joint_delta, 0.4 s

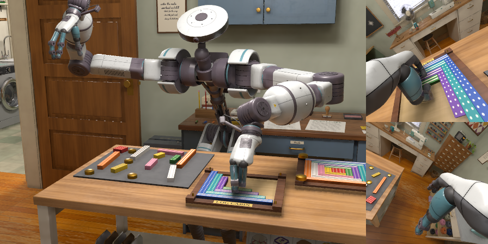R joints 131 70 -51 110 -96 103 -144, 632 -406 1258, 0 0 -100, 100 0 0, 119, tips 21 -14 152, 30 130 154, 6 130 155. L joints 123 62 -93 87 64 -55 51, 891 457 887, 6 -7 -100, -97 -26 -4, 14, tips 24 -33 134, 26 -80 135, 8 -56 79. Torso joints 332. Base. Camera 2043 884 1383, -86 -45 -23, -46 89 -1

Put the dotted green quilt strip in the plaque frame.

R499501500500500499500500t500500500 L516505509513525484466499t500498500i500499500m500502509
